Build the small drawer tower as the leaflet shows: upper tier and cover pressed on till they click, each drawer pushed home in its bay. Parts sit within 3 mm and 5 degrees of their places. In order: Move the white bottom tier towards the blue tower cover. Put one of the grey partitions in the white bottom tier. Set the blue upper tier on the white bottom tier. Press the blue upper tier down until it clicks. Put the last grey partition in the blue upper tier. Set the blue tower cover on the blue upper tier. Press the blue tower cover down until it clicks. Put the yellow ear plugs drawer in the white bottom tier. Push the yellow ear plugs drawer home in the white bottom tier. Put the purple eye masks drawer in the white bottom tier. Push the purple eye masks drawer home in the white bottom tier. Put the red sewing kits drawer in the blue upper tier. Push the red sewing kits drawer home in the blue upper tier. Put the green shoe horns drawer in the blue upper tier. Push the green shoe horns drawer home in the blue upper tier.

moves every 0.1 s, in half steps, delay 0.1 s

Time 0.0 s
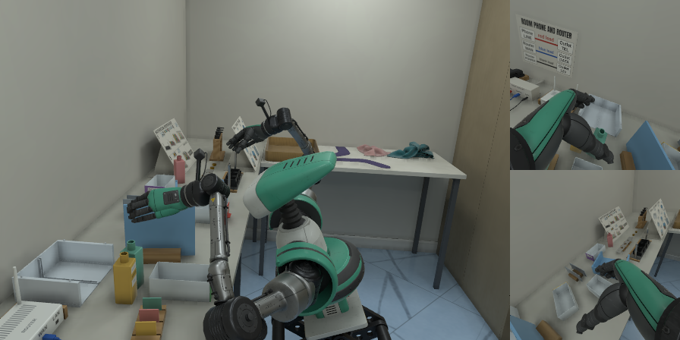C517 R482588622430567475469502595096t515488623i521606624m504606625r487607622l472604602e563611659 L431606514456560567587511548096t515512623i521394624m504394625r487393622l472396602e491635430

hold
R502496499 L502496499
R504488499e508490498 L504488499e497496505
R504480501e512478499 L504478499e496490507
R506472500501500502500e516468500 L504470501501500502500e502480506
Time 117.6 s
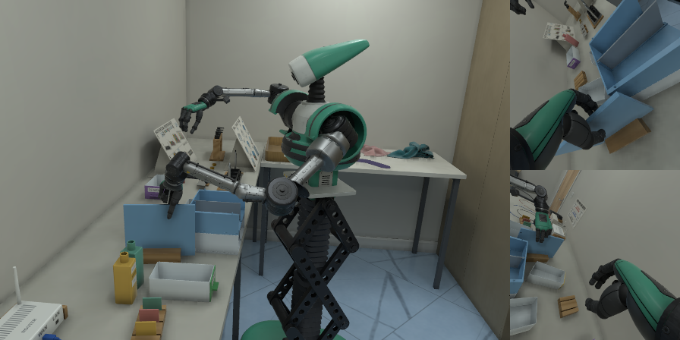C517 R431584679478594474439466428025t514527624i523567625m506567625r490540566l479539560e528551751 L431635572476597491512493401027t515473625i523432625m507433625r490459566l478461559e521602533

Lt500495500i500504500m500505500
Lt500496500i500504500m500505500
Lt500495500i500504500m500505500
Lt500495500i500505500m500505500
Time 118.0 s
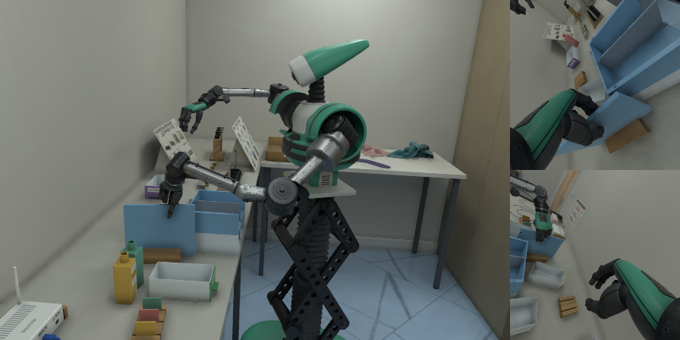C517 R431584679478594474439466428025t514527624i523567625m506567625r490540566l479539560e528551751 L431635572476597491512493401013t515466625i524437625m507440625r490459566l478461559e521602533

Lt500495500i500505500m500505500
Lt500495500i500505500m500505500
Lt499500500i500505500m500501500
Li500505500
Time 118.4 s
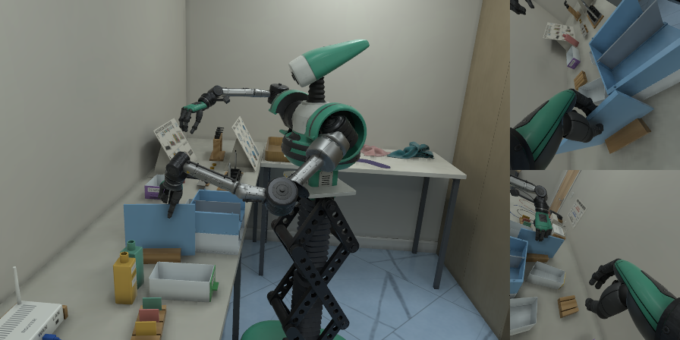C517 R431584679478594474439466428025t514527624i523567625m506567625r490540566l479539560e528551751 L431635572476597491512493401007t515464625i524442626m507443626r490459566l478461559e521602533

Lt500496499i500501500m499502499
Lt501488497i499502499m499505498r500500499l500500499
Lt502482494i499505498m499508497r500500497l501500497
Lt502480493i498508497m499510496
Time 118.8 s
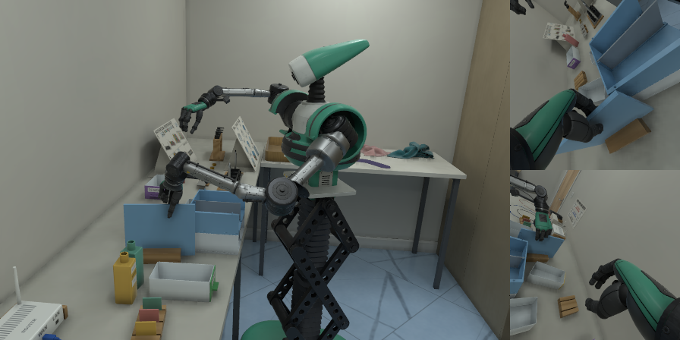C517 R431584679478594474439466428025t514527624i523567625m506567625r490540566l479539560e528551751 L431635572476597491512493401005t515462625i524443626m506443626r490459564l479461557e521602533

Lr500500497l501499497
Li498509496m500510495r500500497
Ll500500498
Li499508497r500500497l500500498
hold
L500494500r500499497l500499498
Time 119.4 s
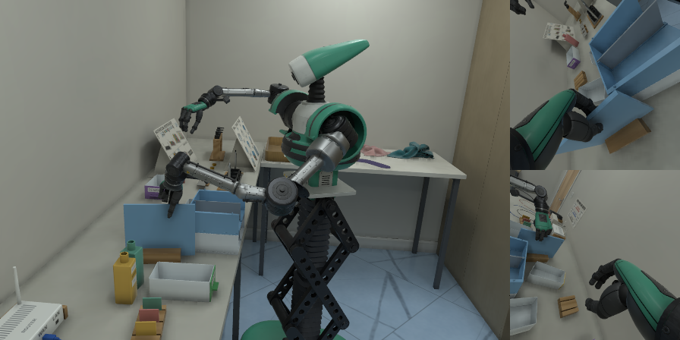C517 R431584679478594474439466428025t514527624i523567625m506567625r490540566l479539560e528551751 L431635572476597491512493401004t515463625i523444625m507444625r490460559l479460554e521602533

L500484500
L500468500
L502452500r499499498l500499499
L502436500498500500500
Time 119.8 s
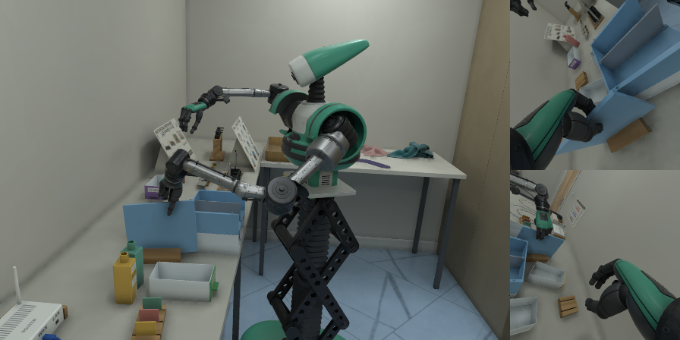C517 R431584679478594474439466428025t514527624i523567625m506567625r490540566l479539560e528551751 L431630572476597491512493401004t515463625i524444625m507444626r490459557l479459552e519600533

L500428500494504500500
L500432502488510498500
L500436504484514498500
L500440504478518500500
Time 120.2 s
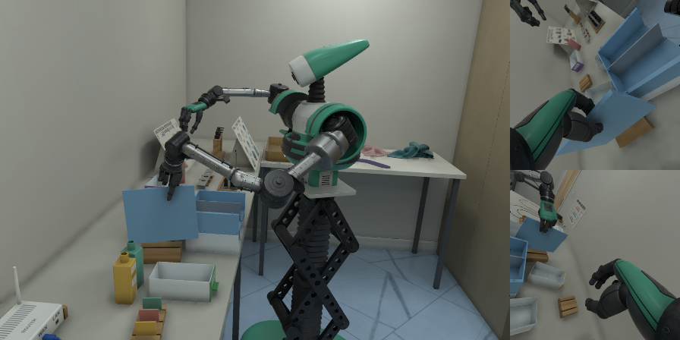C517 R431584679478594474439466428025t514527624i523567625m506567625r490540566l479539560e528551751 L431614572476596485505486401004t516462625i524443625m507444626r490458556l478459551e514593533

L500442504474522500500
L500444504472524500500
L498446504474522502500
L498446504474522502500
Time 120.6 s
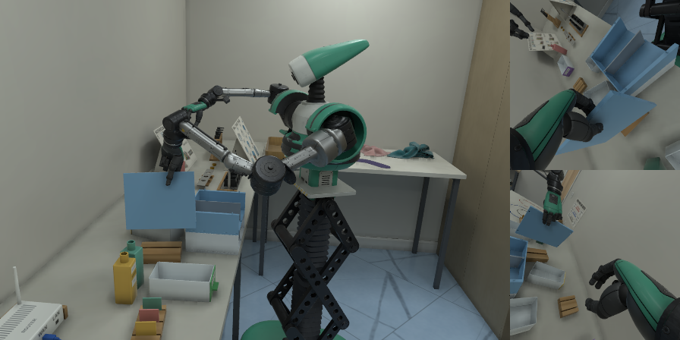C517 R431584679478594474439466428025t514527624i523567625m506567625r490540566l479539560e528551751 L431603572471591471489466406004t516463625i524444625m507444626r490458556l478459551e508583536

L496446502472522504500
L496446502474522506500
L494448504474524506500e486448506
L490448504474524508500e486438504
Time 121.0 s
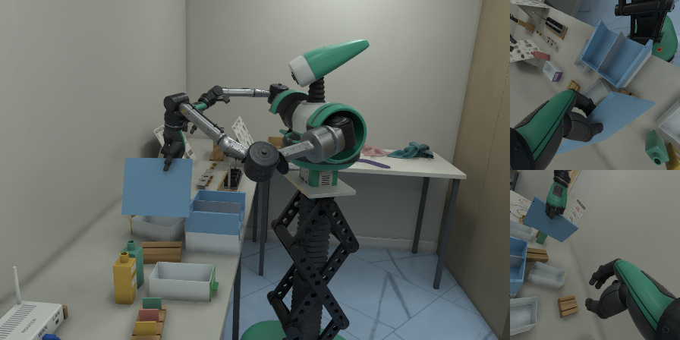C517 R431584679478594474439466428025t514527624i523567625m506567625r490540566l479539560e528551751 L429591572461583459476448418004t516463625i524444625m507444626r490458556l478459551e504573538

L486450500474522508500e490438504
L482458500476520508500e494448506
L478466500478520510500e494464510
L480478500484516508500e494478510
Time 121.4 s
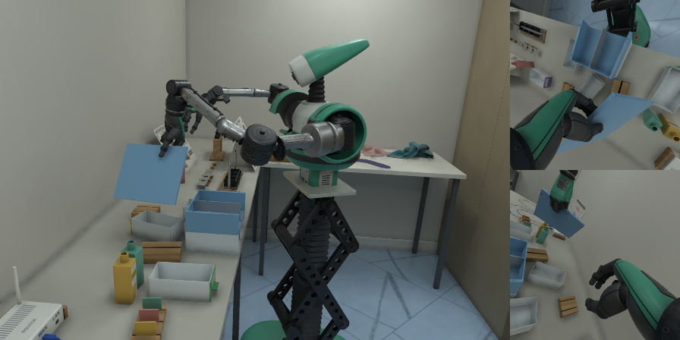C517 R431584679478594474439466428025t514527624i523567625m506567625r490540566l479539560e528551751 L425583572450573453468434432004t516463625i524444625m507444626r490458556l478459551e502562540

L486488502490510506500
L494494502
L498494500498502502500
hold
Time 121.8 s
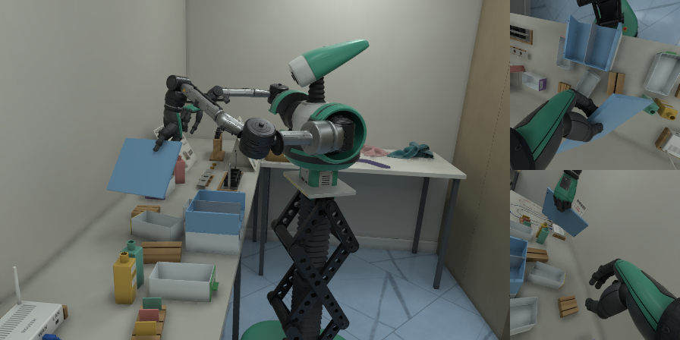C517 R431584679478594474439466428025t514527624i523567625m506567625r490540566l479539560e528551751 L422580573444568452467429438004t516463625i524444625m507444626r490458556l478459551e501560541

hold
hold
B498504495
B493511486
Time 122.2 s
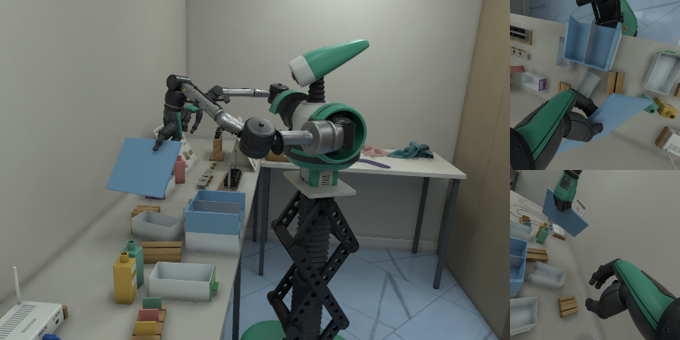C517 R431584679478594474439466428025t514527624i523567625m506567625r490540566l479539560e529551751 L422580573444568452466429438004t516463625i524444625m507444626r490458556l478459551e501560541

B489520476
B486527468
B482533461
B479538455
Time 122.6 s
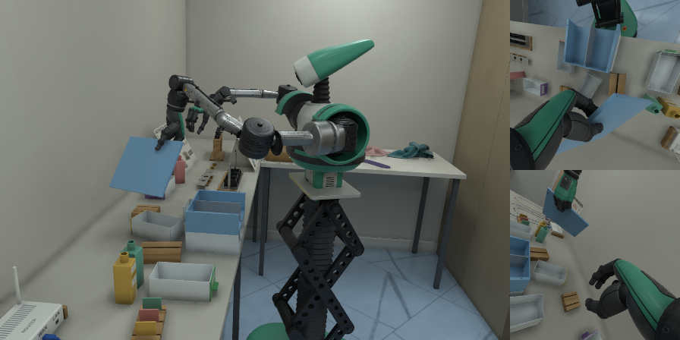C517 R443584681476594475434466434025t514527624i523567625m506567625r490540566l479539560e549551744 L425580576440568457461429441004t516463625i524444625m507444626r490458556l478459551e502560537

B478542450
B478543448
L500500498 B478543448
B478542450
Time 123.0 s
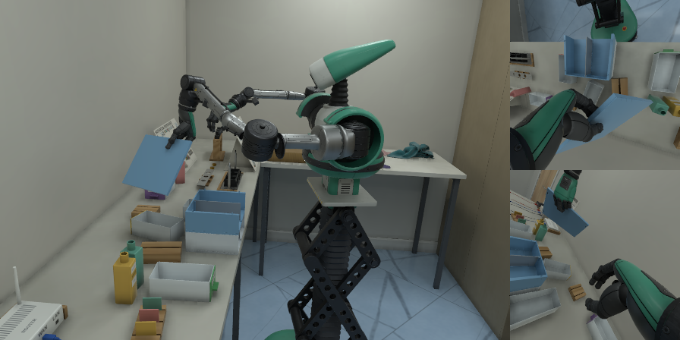C517 R469584682472594480423465446025t514527624i523567625m506567625r490540566l479539560e581551728 L434580581434568468452429449004t516463625i524444625m507444626r490458556l478459551e503560531

B480538454
B483533461
B485527468
B489519476
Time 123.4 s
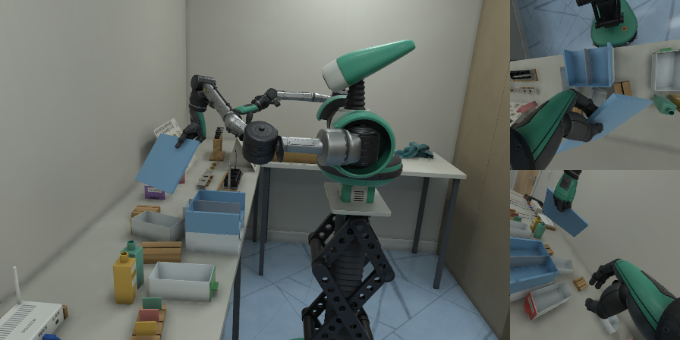C517 R486584679470594484418465454025t514527624i523567625m506567625r490540566l479539560e604551712 L440580583431568475447429454004t516463625i524444625m507444626r490458556l478459551e502560525

B494511486
hold
hold
hold
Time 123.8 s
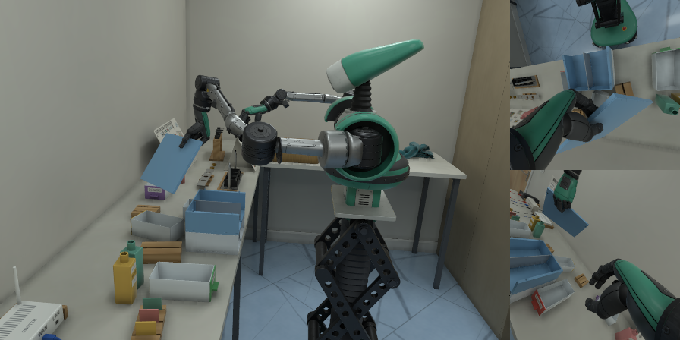C517 R491584679469594485416465457025t514527624i523567625m506567625r490540566l479539560e608551708 L442580584430568478445429456004t516463625i524444625m507444626r490458556l478459551e502560525

hold
hold
L502498490497504503500
L502500486495508509500
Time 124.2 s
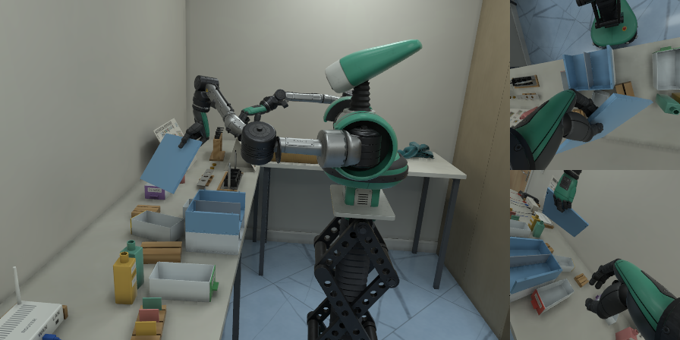C517 R491584679469594484416466457025t514527624i523567625m506567625r490540566l479539560e608551708 L441580584430568478445429456004t516463625i524444625m507444625r490458556l478459551e502560524

L501502478491512515500
L503502472488518518500
L517502479487522521500
L534504494488522523500i499507497m498511495r500499499l500500499
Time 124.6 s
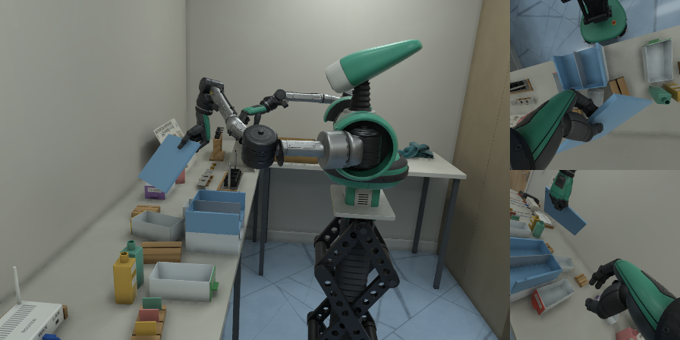C517 R490584679469594484416466457025t514527624i523567625m506567625r490540566l479539560e608551708 L442580579420558482450420468004t516463625i524444625m507444625r490458556l478459551e503562516

L557508514489522525500
L574514533489522525500
L582522543489522525500
L580530543490522526500
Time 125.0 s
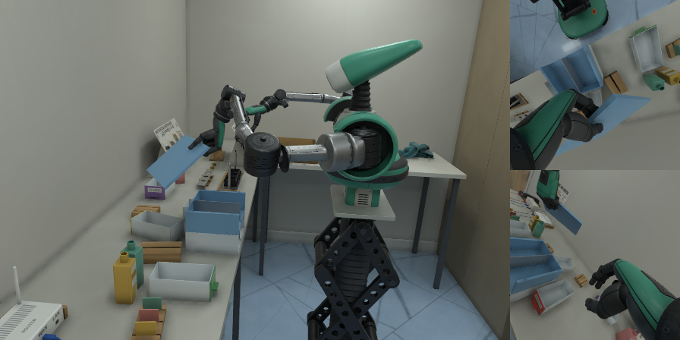C517 R491584679469594484416466457025t514527624i523567625m506567625r490540566l479539560e608551708 L457583585408538494463409484004t515463625i524444625m505444625r490457555l478458550e504566510

L576540539492522526500
L571550537493522525500
L565560533496522526500
L558570527496522526500
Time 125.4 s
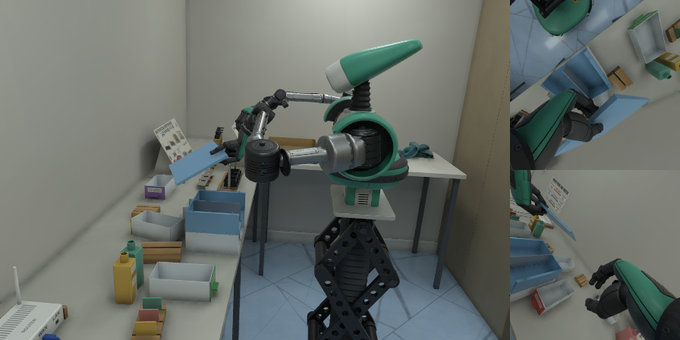C517 R491584679469594484416466457025t514527624i523567625m506567625r490540566l479539560e608551708 L471591592403522507477403493004t515463625i524444625m505444625r490457555l478458550e505571511

L547578523497522528500
L538584518497524528500
L530590513499524527500
L521590508500522526500
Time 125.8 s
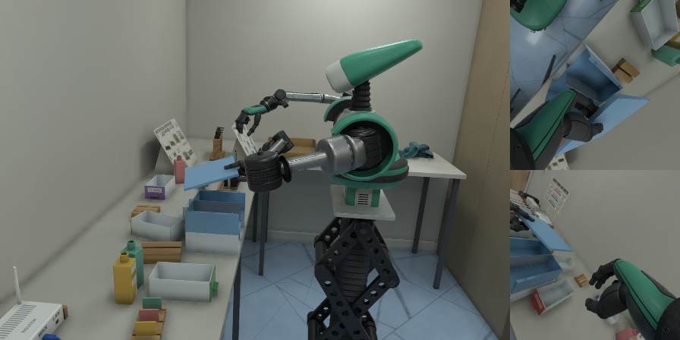C517 R491584679469594484416466457025t514527624i523567625m506567625r490540566l479539560e608551708 L480608598403503523496400497005t515463625i524444625m505444625r490457555l478458550e507579509

L512584503502520523500
L507576501501518522500t501481493m500510495
L504558500501514517500
L502538499500510511500
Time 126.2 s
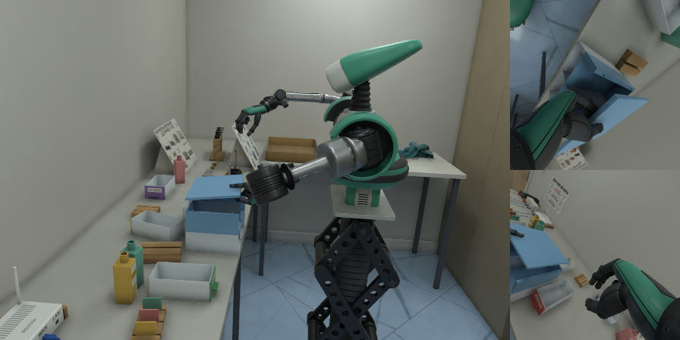C517 R490584679469594484416466457025t514527624i523567625m506567625r490540566l479539560e608551708 L484625599408487536512401495005t515463625i524444625m505444625r490457555l478458550e510586507

L499520498501506506500
hold
hold
hold
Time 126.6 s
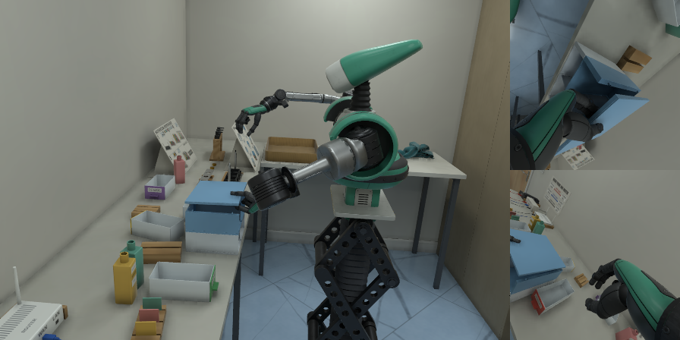C517 R491584679469594484416466457025t514527624i523567625m506567625r490540566l479539560e608551708 L484629599410483540516401494005t515463625i524444625m506444625r490457555l478458550e510587506

hold
L500504500
L500510500502498504500
L501518502502496505500
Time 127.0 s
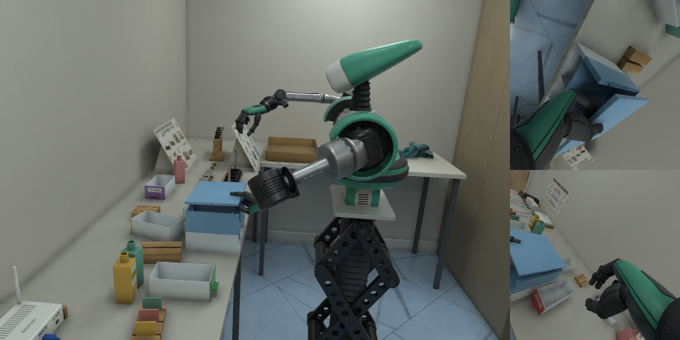C517 R491584679469594484416466457025t514527624i523567625m506567625r490540566l479539560e608551708 L484630599410482539517402493005t515463625i524444625m506444625r490457555l478458550e510588507

L501520502501496506500
L501518502e499508513
L503514501502498504500e499504512
Le499504507
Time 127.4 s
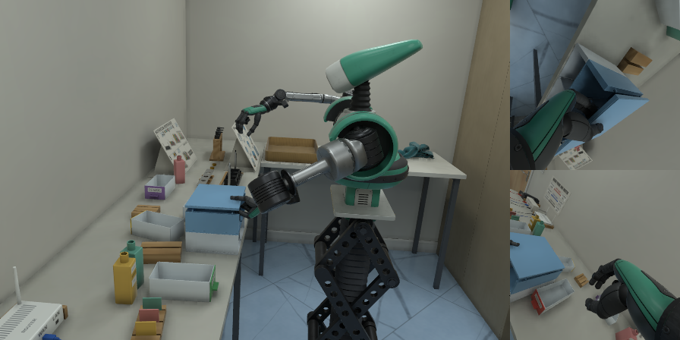C517 R490584679469594484416466457025t514527624i523567625m506567625r490540566l479539560e608551708 L484634599409479537520402493005t515463625i524444625m506444625r490457555l478458550e511590510

hold
L500500500
hold
L500498500500500500500t500481493
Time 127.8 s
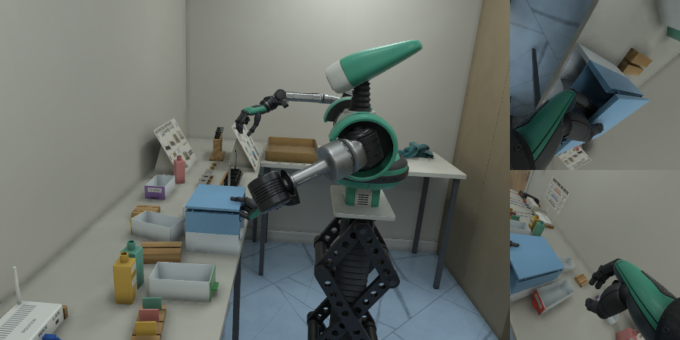C517 R491584679469594484416466457025t514527624i523567625m506567625r490540566l479539560e608551708 L484634599409479536520402493005t515463625i524444625m506444625r490457555l478458550e510590510

hold
hold
L500502500
L500506500
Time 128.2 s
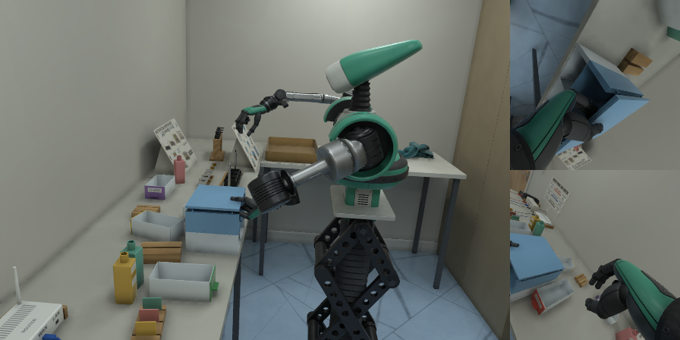C517 R491584679469594484416466457025t514527624i523567625m506567625r490540566l479539560e608551708 L484635599409479537520402493005t515463625i524444625m506444625r490457555l478458550e510590510

L502510499
L502510499
L500510500
L500506500
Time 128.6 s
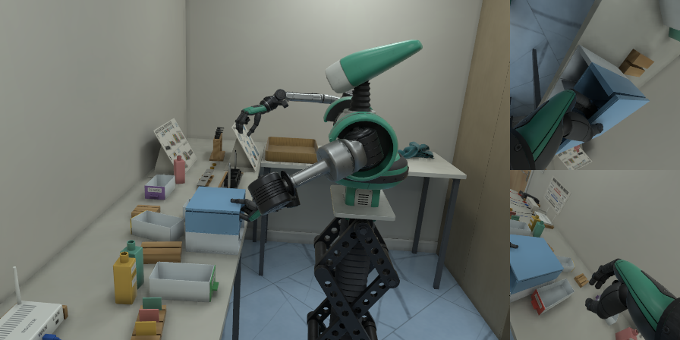C517 R491584679469594484416466457025t514527624i523567625m506567625r490540566l479539560e608551708 L484637599409479537520402493005t515463625i524444625m506444625r490457555l478458550e511592510

L500502500
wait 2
Lt500490497i499503499m500505498
Lt500499500i500501500m500501500
Lt500501500i500499500m500499500
Lt500501500i500498500m500498500
Lt500501500i500497500m500498500
Lt500502500i500497500m500497500
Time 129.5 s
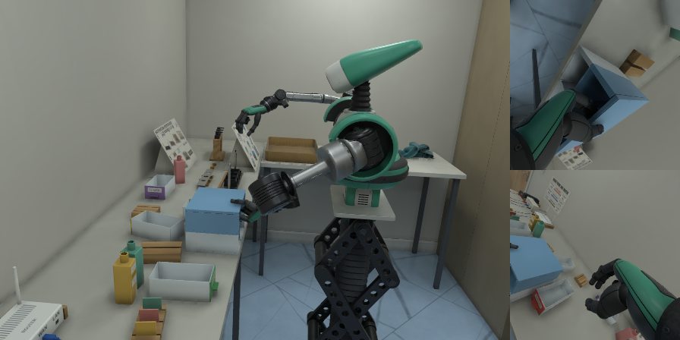C517 R491584679469594484416466457025t514527624i523567625m506567625r490540566l479539560e608551708 L484637600409479536520402493010t515466625i524441625m506442626r490457555l478458550e511592510

Lt500508499i500492500m500492500r500501504l501501503
Lt500509499i500491500m500491500l500501503
Li500494500r500502507l501502506
Lr500501504l500501503
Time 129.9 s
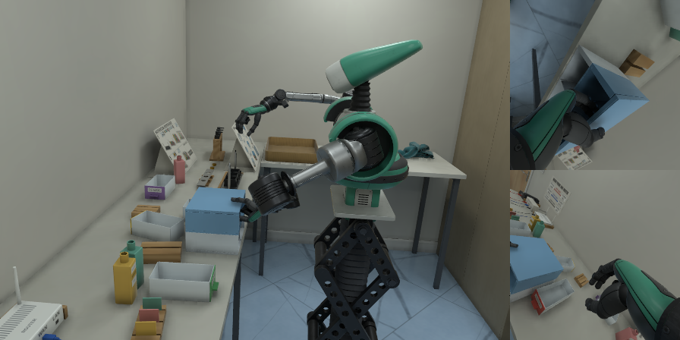C517 R491584679469594484416466457025t514527624i523567625m506567625r490540566l479539560e608551708 L484637600409479536520402493027t515474625i524432625m506433626r490459561l478461555e511592511

Lt500501500
Lr500500502l500500502
Lr500501503
L500498500r500500502
Lr500500502l501500502
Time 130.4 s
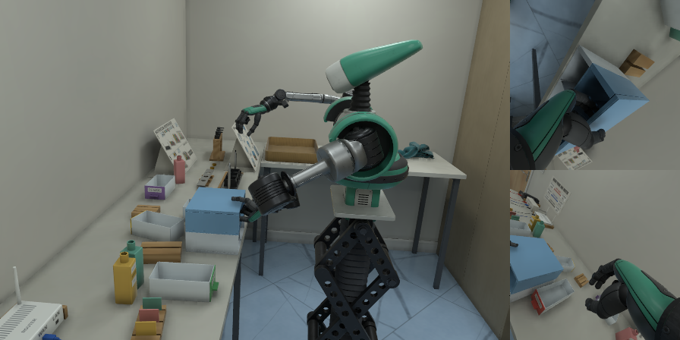C517 R491584679469594484416466457025t514527624i523567625m506567625r490540566l479539560e608551708 L484637600409479537520402493028t515475625i524432625m506432626r490460565l478461558e511592511

hold
L506500499
L517500499
L531500497
L547500497
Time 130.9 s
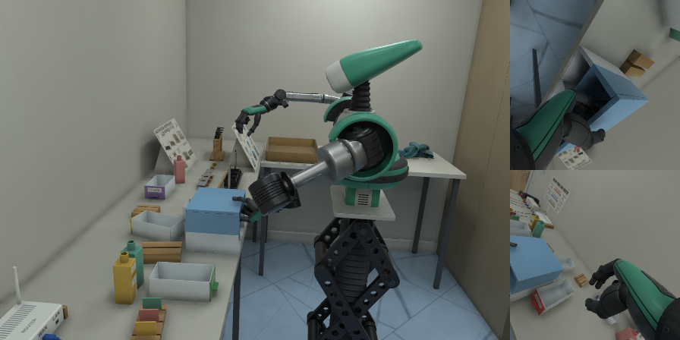C517 R490584679469594484416466457025t514527624i523567625m506567625r490540566l479539560e608551708 L486637599409479536520402493028t515475625i524432625m506432626r490460566l479461559e511593511

L553496496499500498500t500494500i500504501m500505500
L549488498497498493500
L539474498496496486500t500494500i500505500m501506500
L526458500497494477500t500495500i500507500m501506500
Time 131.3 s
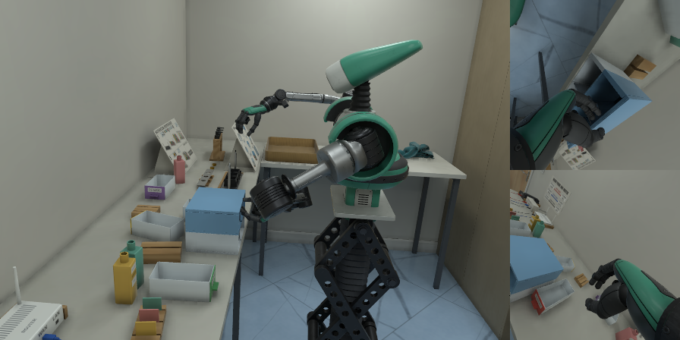C517 R491584679469594484416466457025t514527624i523567625m506567625r490540566l479539560e608551708 L497635598408483536516401495019t515470625i524436626m506437626r490460566l479461559e512595512

L515446500495494469500t500495500i500507500m500506500
L509438500494494466500t500495500i500507500m500506500
L503440503494492466500t500495500i500507500m500506500
L497450503494492466500t500495500i500507500m500506500
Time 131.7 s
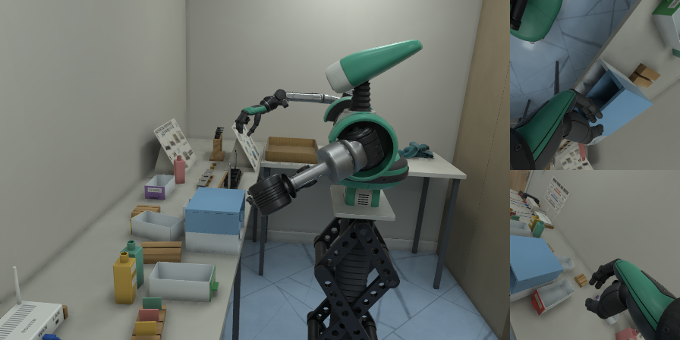C517 R491584679469594484416466457025t514527624i523567625m506567625r490540566l479539560e608551708 L500623598406509532491400500004t515463625i524445626m507445626r490460566l479461559e510591512

L487464506494492466500t500495499
L475480509494494466500t500496500m500501499
L465494511494494466500t501490497i498506498m499506497r500500499l500500499
L462500512494492466500t502477490i496512495m499512494r500500497l500500498
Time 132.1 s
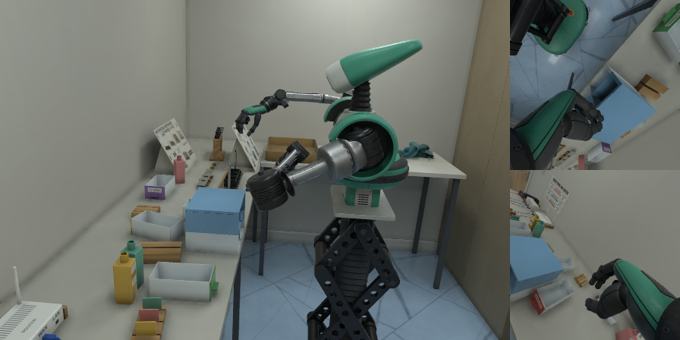C517 R491584679469594484416465457025t514527624i523567625m506567625r490540566l479539560e608551708 L496619600410535526465406505000t515458624i524450626m506449625r490460566l479461559e509589514

L462502512494492466500t503475488i496513494m499513493l501500497
L462502512494494466500t501487495i498507497m499506497r500500497l501499497
L461502511494494466500t500494497i499503498m499502498r500500497
L462502512494494466500t500500499i500500499m501499500r500500497l500500498
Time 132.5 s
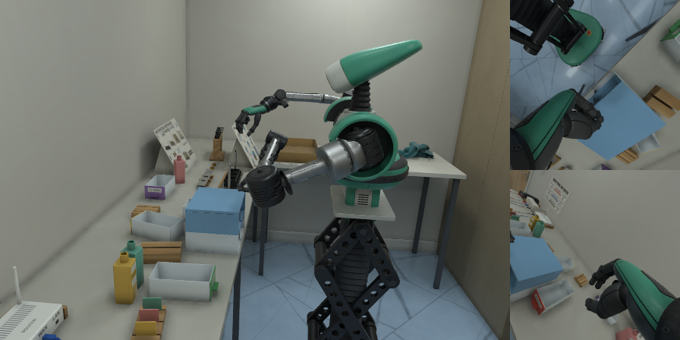C517 R491584679469594484416466457025t514527624i523567625m506567625r490540566l479539560e608551708 L489621602419556520445417507000t515456623i524450625m505451624r490460562l479460556e508588518

L461502511494494466500r500500497l500500498
L459502511494494466500i500501500r500499498
L460502513494494466500l500499499e490478542
L462504512492494466500r500499500l500499500e488466542
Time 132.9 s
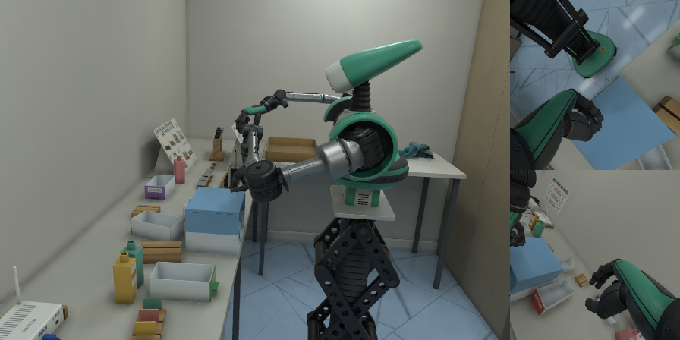C517 R491584679469594485416466457025t514527624i523567625m506567625r490540566l479539560e608551708 L481622605436576513425435508000t515458623i524449625m506450624r490459559l479460554e506585527

L461504511492494466500i499502499l500500501e489462544
L463508510494494467500r500500501e490464548
L469514509497494473500e493470544
L476526506497496479500e497478534
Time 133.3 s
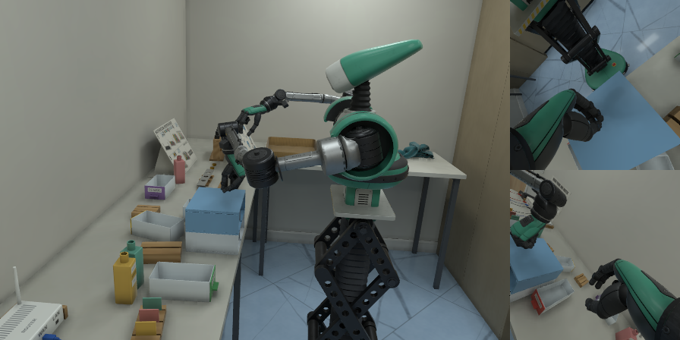C517 R491584679469594484416466457025t514527624i523567625m506567625r490540566l479539560e608551708 L474624607456590505411456508000t515458623i524449625m506450624r490459560l478460554e504578536

L486534504497498488500e502490523
L494536501
L497534499i499502499
L499530498m500501500
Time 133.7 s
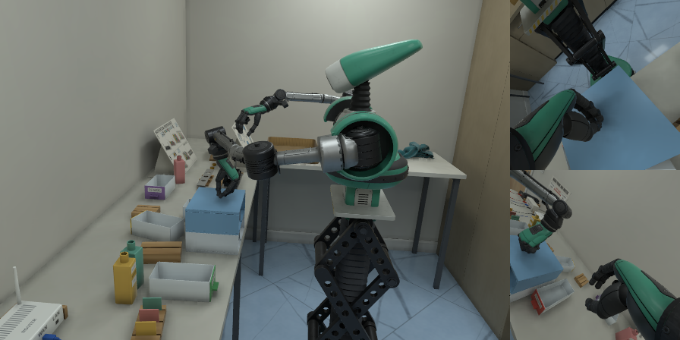C517 R491584679469594484416465457025t514527624i523567625m506567625r490540566l479539560e608551708 L471632608463593503407463507000t515459623i523452624m506450624r490459560l478460555e505577540

L498526501
L496528502i501498501
L494528501t501496499i501497502m500498501
L492526501
